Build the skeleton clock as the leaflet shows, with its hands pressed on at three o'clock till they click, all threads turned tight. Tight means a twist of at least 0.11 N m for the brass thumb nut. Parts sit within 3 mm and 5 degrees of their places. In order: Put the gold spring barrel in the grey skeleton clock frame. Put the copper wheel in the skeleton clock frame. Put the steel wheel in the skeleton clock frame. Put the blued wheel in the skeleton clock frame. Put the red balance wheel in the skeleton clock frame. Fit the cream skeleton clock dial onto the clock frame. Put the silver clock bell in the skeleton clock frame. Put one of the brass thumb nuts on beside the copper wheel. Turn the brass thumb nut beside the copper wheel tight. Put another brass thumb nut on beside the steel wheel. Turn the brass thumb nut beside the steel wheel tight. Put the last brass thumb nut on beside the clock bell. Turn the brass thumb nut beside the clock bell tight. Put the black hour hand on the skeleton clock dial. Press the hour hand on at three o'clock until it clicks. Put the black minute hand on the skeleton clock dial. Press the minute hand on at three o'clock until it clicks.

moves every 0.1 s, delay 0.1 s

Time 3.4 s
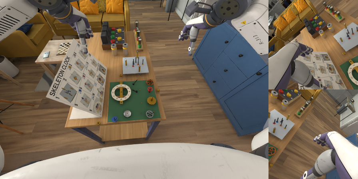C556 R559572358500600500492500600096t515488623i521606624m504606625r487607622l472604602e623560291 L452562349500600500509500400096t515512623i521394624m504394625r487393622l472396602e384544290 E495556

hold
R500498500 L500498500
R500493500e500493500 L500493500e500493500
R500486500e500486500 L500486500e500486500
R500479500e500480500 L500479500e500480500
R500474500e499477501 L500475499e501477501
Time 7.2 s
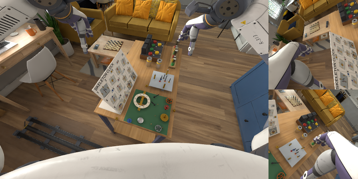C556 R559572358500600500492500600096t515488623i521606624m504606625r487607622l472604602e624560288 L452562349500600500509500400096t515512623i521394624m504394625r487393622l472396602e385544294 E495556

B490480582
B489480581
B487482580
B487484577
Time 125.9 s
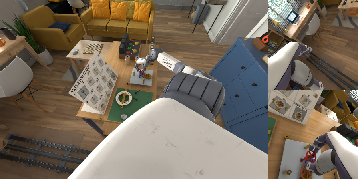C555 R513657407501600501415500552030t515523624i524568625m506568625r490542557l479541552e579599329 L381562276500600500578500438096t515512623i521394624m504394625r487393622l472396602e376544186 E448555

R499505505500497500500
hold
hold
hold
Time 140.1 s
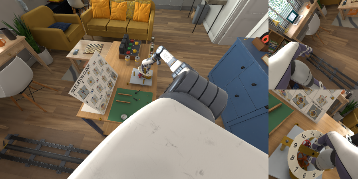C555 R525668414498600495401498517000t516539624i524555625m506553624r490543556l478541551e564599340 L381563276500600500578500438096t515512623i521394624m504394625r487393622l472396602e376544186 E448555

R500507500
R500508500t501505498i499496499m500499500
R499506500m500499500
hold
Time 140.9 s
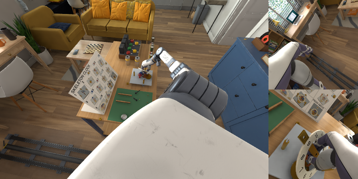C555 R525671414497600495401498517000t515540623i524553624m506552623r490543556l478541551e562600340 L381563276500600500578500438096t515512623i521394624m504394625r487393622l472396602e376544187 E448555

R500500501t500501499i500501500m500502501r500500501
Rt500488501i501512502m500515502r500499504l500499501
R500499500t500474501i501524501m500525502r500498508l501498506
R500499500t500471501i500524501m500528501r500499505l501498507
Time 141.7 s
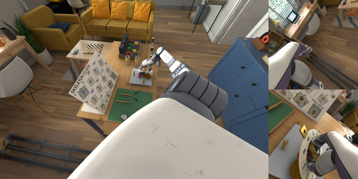C555 R525669414498600495401499517043t514520624i523580625m506575625r490541563l479539559e563599340 L380563276500600500578500438096t515512623i521394624m504394625r487393622l472396602e376544186 E448555

R491475482500504500500t502483499i500507499m500514500r500500502
R485483466500506499500t502487499i501508500m500501500
R480491450499508499500t502489499i502507500m500499500r500499501
R474495437498508500500t506499501i505506501m500498500e540498465
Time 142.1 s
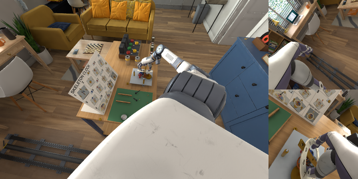C555 R522661408498600497403499524054t507513623i517575624m506589625r490541566l479539559e574597333 L380563276500600500578500438096t515512623i521394624m504394625r487393622l472396602e376544185 E448555

R468497423497508500500t511502502i508508502m500497500r500500497l500500498
R496492491502500499500t514499503m502497501 B500500500
R495493492m501496500r500500497l501500497
Rm501496500r500500497
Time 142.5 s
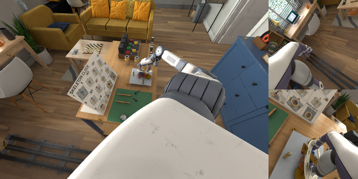C555 R521659406499600500405499531045t509520623i519575625m506585625r490541563l479539557e579597328 L380563276500600499578500438096t515512623i521394624m504394625r487393622l472396602e376544185 E448555

Ri502503500l501501498
Rr500500497l500500498
Rt500493500i500504500m500503501r500500502l500500502
Rr500500503
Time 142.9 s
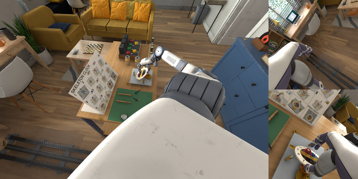C555 R521659405499600500404499530050t515516624i523581626m507582625r490540560l479540555e580597329 L380563276500600500578500438096t515512623i521394624m504394625r487393622l472396602e376544186 E448555

Rm500502500
Rr500500502l500500502
Rr500500502
Rt500495500i500504500m500505500l500500502
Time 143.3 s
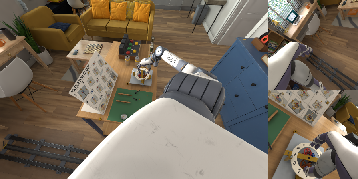C555 R521658406499600501404499529060t515510624i523584626m507584625r490540564l479539558e581597330 L381563276500600500579500438096t515512623i521394624m504394625r487393622l472396602e377544187 E448555

R497504502501498498500t500489500i500511500m500511500r500500502
R491505501503495496500
R488505501505493495500
R487505502505493495500
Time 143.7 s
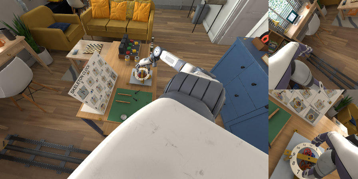C555 R518660406502600503403502525080t514500625i523595626m507594625r490540566l479539560e579597330 L380563276500600500578500438096t515512623i521394624m504394625r487393622l472396602e376544186 E448555

R488506502505493495500
R489507503505493495500
R489507502505493495500
R488506502505493495500
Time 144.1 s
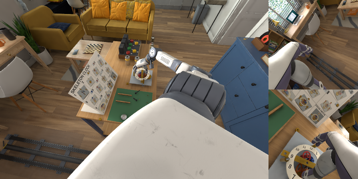C555 R514663407509599511402507516081t514499624i523595626m507595625r490540566l479539560e576597333 L381563276500600500578500438096t515512623i521394624m504394625r487393622l472396602e376544186 E448555

R488506502505493495500
R489506502505493496500
R492504501
R497502501501498499500
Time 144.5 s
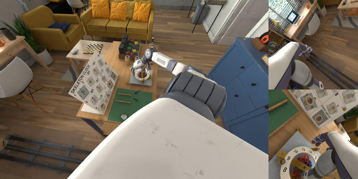C555 R510665408514597519401513507082t514499624i523595626m507595625r490540566l479539560e572598335 L381563276500600500578500438096t515512623i521394624m504394625r487393622l472396602e376544186 E448555

hold
hold
hold
R501504500
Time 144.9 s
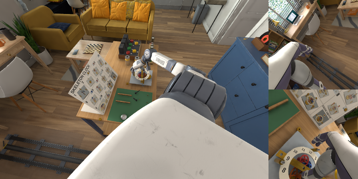C555 R509665408514597519401513506082t514499624i523595626m507595625r490540566l479539560e571599335 L381563276500600500578500438096t515512623i521394624m504394625r487393622l472396602e376544186 E448555

R502509500
R502513501
R502514502
R502514502
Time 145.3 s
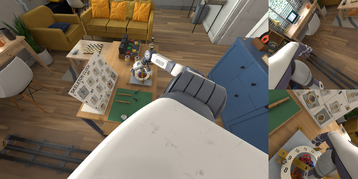C555 R510669409514597519401513506082t514499624i523595626m507595625r490540566l479539560e570600335 L381563276500600500578500438096t515512623i521394624m504394625r487393622l472396602e376544186 E448555

R502512502
R501510502
R501508502
R501506502
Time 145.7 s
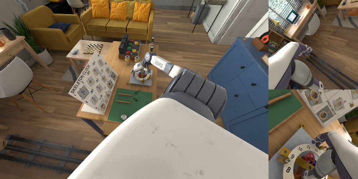C555 R511674409514597519401513506082t514499624i523595626m507595625r490540566l479539560e568602335 L381563276500600500578500438096t515512623i521394624m504394625r487393622l472396602e376544186 E448555

R501503501
hold
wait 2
R499501500t501505500i500497500m500495500
hold
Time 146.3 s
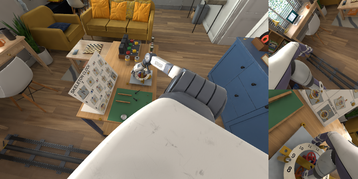C555 R511675410514597519401513506082t514499624i523595626m507595625r490540566l479539560e567603335 L381563276500600500578500438096t515512623i521394624m504394625r487393622l472396602e376544186 E448555

Rt500505500i500497500m500495500
Rt500505500i500497500m500495500
Rt500499500i500497500m499500500
Rt500499500i500497500
Ri500497500
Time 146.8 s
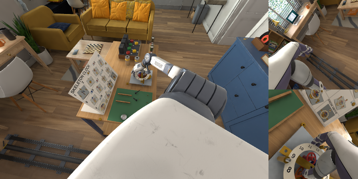C555 R511675410514597519401513506073t515502624i523590626m506591625r490540566l479539560e567603335 L381563276500600500578500438096t515512623i521394624m504394625r487393622l472396602e376544186 E448555

Ri500497500m501500500
Ri500496500
Rt500502500i500501500
Rt500507501i500499500m500497500r500500499l500500499
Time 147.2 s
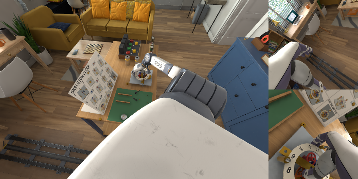C555 R511675410514597519401513506073t515502624i523587626m507591625r490540566l479539560e567603335 L381563276500600500578500438096t515512623i521394624m504394625r487393622l472396602e376544186 E448555

Rt500511501i500497500m500495500r500500497l500500497
Rt500512500i500495500m500494500
R499498501i500495500r500500497l501500497
R499496501i500494500r500500497l501501498
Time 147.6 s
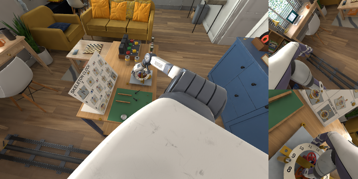C555 R511675410514597519401513506069t515505625i524588626m507590625r491540563l479539557e567603335 L381563276500600500578500438096t515512623i521394624m504394625r487393622l472396602e376544186 E448555

R499493501m499494499l501501498
R499491501500500501500r499500497l500500498
R499489501499500501500
R500487501498500502500i499496500r500500497l500500498
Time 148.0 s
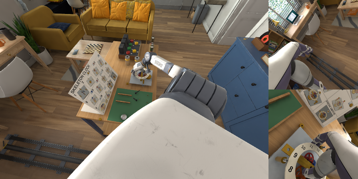C555 R510672410513597519401513506068t515505625i524586626m506590625r490540560l479540554e567602335 L381563276500600500578500438096t515512623i521394624m504394625r487393622l472396602e376544186 E448555

R501485502496500504500t500512500i499495500m500493500r500501497l500501498
R501485502494500505500t500510499i499492499m500494500l500501498
R502485502493500506500i500491499m500494500
R502486502493500506500t501509499m500492500r500501499l500501499
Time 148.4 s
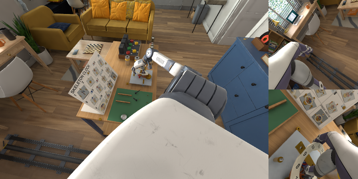C555 R510667411508599512400507505049t515516624i523579625m506582625r490541557l478541552e567600336 L381563276500600500578500438096t515512623i521394624m504394625r487393622l472396602e376544186 E448555

R503491502493500505500t501509499i500494500m500493499l500501499
R502494502495500504500t500508499i500495500m500494499r500501499
R501498500497500502500t500507499i500495500m500495499r499502499
R500499500t500505500i500495500m500495500
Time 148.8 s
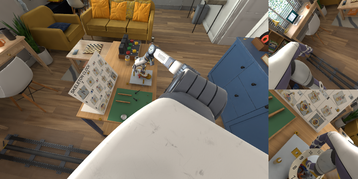C555 R511663411501600504400501505031t516526623i523571625m506574624r490542556l478542551e566599338 L381563276500600500578500438096t515512623i521394624m504394625r487393622l472396602e376544186 E448555

Rt500505500i500495500m500495500
Rt500504500i500495500m500495500
Rt500505499i500495499m500495499
Rt500505499i500496499m500495499
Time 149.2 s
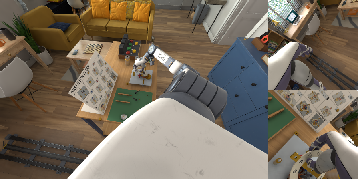C555 R511663411501600504400501505020t516532623i523565625m506568624r489543556l478542551e565599338 L381563276500600500578500438096t515512623i521394624m504394625r487393622l472396602e376544186 E448555

Rt500502500i500498500m500497500
R500501499t500491502i500508502m500506502r501498502l501498502
R501502499t499477503i501520502m500517502r501497508l501498506
R501502499t499473502i501524501m500521501r500498506
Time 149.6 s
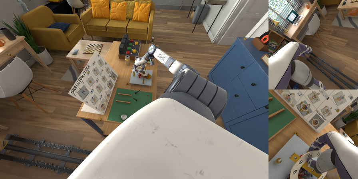C555 R511663411501600504400501505024t516529624i523568625m506570625r490542557l478541552e566599338 L381563276500600500578500438096t515512623i521394624m504394625r487393622l472396602e376544186 E448555

R501501499t500480500m500517499l500499503
R500502499m500508499r500500502l500500502
R500502499t500497499r500500502
R500502499m500499500r500500502l500500502
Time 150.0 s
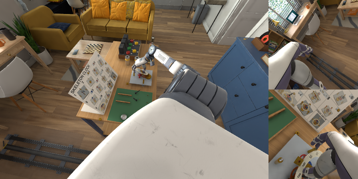C555 R511664410501600504400501505068t515506625i524588626m506589625r490540563l478540557e566600338 L381563276500600500578500438096t515512623i521394624m504394625r487393622l472396602e376544186 E448555

R501502498r500500502
Rr500500502
R500502499l501500501
R500502499
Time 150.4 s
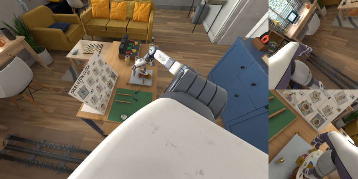C555 R511665410501600504400501505068t515506624i524588626m506588625r490540566l478540559e566600337 L381563276500600500578500438096t515512623i521394624m504394625r487393622l472396602e376544186 E448555

R501503499
R501502498
hold
R500501499
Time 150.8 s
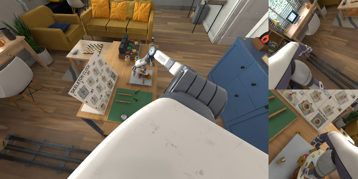C555 R512666409501600504400501505068t515506624i524588626m506588625r490540566l479540559e566600337 L381563276500600500578500438096t515512623i521394624m504394625r487393622l472396602e376544186 E448555

hold
hold
hold
R499497500
R499493499
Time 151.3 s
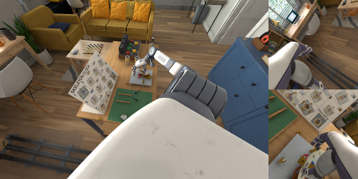C555 R512666409501600504400501505068t515506624i524588626m506588625r490540566l479540559e566601337 L381563276500600500578500438096t515512623i521394624m504394625r487393622l472396602e376544186 E448555

R500488500
R500485501
R501483502
R501484502
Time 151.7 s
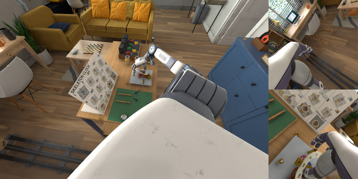C555 R511661409501600504400501505068t515506624i524588626m506588625r490540566l479540559e568599337 L381563276500600500578500438096t515512623i521394624m504394625r487393622l472396602e376544186 E448555

R501490501
hold
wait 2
R500499500
L500502500
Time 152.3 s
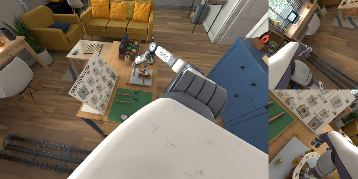C555 R512658410501600504400501505068t515506624i524588626m506588625r490540566l479540559e569597338 L381563276500600500578500438096t515512623i521394624m504394625r487393622l472396602e376544186 E448555

Re502501501 L500504500e500504500
Re503503501 L500506500e500507500
Re503505501 L500508500e500509500
Re503506501 L500509500e500509500
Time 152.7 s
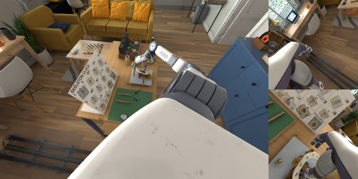C555 R512656410501600504400501505068t515506624i524588626m506588625r490540566l479540559e570596338 L380563276500600500578500438096t515512623i521394624m504394625r487393622l472396602e376545186 E448555

Re504507501 L500512500e500512500
Re505508502 L500514500e500514500
R500499500e505508502 L500515500e500515500
Re505509502 L500516500e500517500
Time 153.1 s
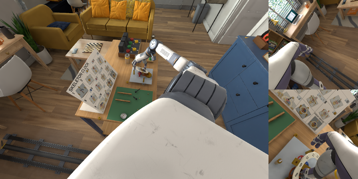C555 R512651410501600504400501505068t515506624i524588626m506588625r490540566l479540559e572594338 L381563276500600500578500438096t515512623i521394624m504394625r487393622l472396602e376545186 E448555

R500499500e505510502 L500518500e500518500
Re505511502 L500520500e500520500
Re505511502 L500521500e500520500
Re505511503 L500522500e500521500
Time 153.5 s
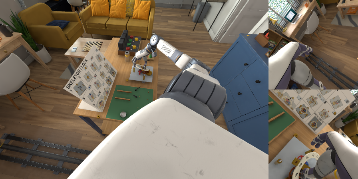C555 R512644410501600504400501505068t515506624i524588626m506588625r490540566l479540559e574591339 L381563276500600500578500438096t515512623i521394624m504394625r487393622l472396602e376545186 E448555

Re505512503 L500523500e500522500
Re504513503 L500523500e500523500
Re504512503 L500523500e500523500
Re504512503 L500524500e500523500
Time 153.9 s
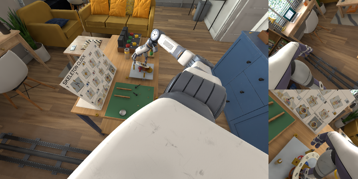C555 R512635410501600504400501505068t515506624i524588626m506588625r490540566l479540559e576587340 L381563276500600500578500438096t515512623i521394624m504394625r487393622l472396602e376545186 E448555

Re503513503 L500525500e500524500
Re503513503 L500524500e500523500
Re502513503 L500523500e500523500
Re502512503 L500522500e500522500
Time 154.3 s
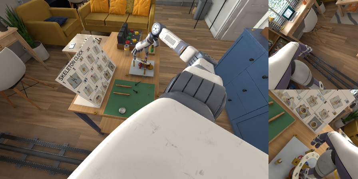C555 R512626410501600504400501505068t515506624i524588626m506588625r490540566l479540559e577583341 L381564276500600500578500438096t515512623i521394624m504394625r487393622l472396602e376545186 E448555

Re502511503 L500521500e500521500
Re502512503 L500521500e500521500
Re501513503 L500521500e500521500
Re501512503 L500521500e500521500
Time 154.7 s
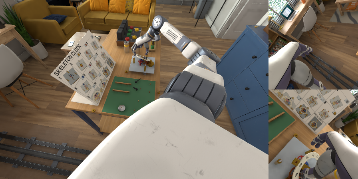C555 R512617410501600504400501505068t515506624i524588626m506588625r490540566l479540559e578579342 L381564276500600500578500438096t515512623i521394624m504394625r487393622l472396602e376545186 E448555

Re501511503 L500520500e500520500
Re501511503 L500518500e500520501
R500501500e501511503 L500516500e500519501
Re501510503 L500515500e500517501
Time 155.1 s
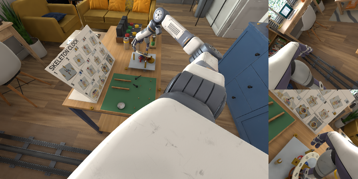C555 R512608410501600504400501505068t515506624i524588626m506588625r490540566l479540559e578576343 L381564276500600500579500438096t515512623i521394624m504394625r487393622l472396602e376545186 E448555

Re500508502 L500513500e500514500
Re500506502 L500511500e500511500
L500509500e500509500
L500508500e500507500
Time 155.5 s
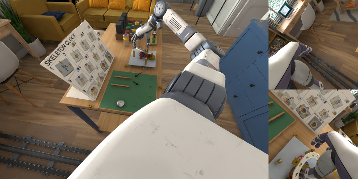C555 R512602410501600504400501505068t515506624i524588626m506588625r490540566l479540559e579572344 L381563276500600500578500438096t515512623i521394624m504394625r487393622l472396602e376544186 E448555

L500505500e500505500
L500504500
hold
L500500500
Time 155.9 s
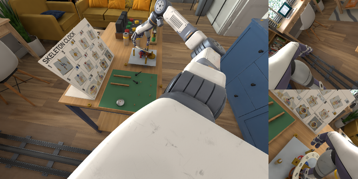C555 R512600410501600504400501505068t515506624i524588626m506588625r490540566l479540559e579571345 L381563276500600500578500438096t515512623i521394624m504394625r487393622l472396602e376544186 E448555

hold
hold
R505501506496500504500t500510500i499492499m500491500
R511501513492500508500t500513500i499490499m500488500
R514501517490500511500t500512500i500489500m500488500
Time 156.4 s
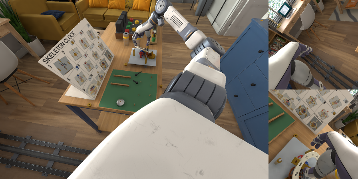C555 R513600411498600501400498505058t515511624i524584625m506583625r490540566l479540559e578571345 L381563276500600500578500438096t515512623i521394624m504394625r487393622l472396602e376544186 E448555

R514501517490500511500t500510500i500488500m500488500
R513504516490500510500t500502500i500495500m501500500
R513507515490500510500t500503500m500498500r500500499l500500499
R510511513490500510500t500502500i500496500m500496500r500499500l500499500
